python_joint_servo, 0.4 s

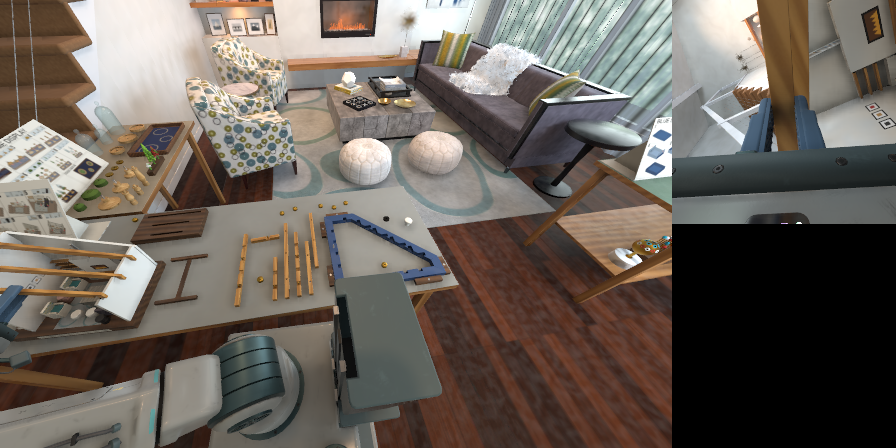R joints -16 60 -30 83 -73 71 68, 653 -252 223, 0 -100 0, 37 0 -93, 19. Torso joints 513. Base. Head -97 49. Camera -86 73 741, -8 -66 -75, -99 12 0
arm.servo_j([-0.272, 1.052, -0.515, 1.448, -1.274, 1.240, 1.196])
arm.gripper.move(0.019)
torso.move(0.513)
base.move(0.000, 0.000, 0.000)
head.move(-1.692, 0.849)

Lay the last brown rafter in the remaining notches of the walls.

arm.servo_j([-0.270, 1.073, -0.512, 1.443, -1.270, 1.239, 1.209])
arm.gripper.move(0.000)
head.move(-1.691, 0.849)
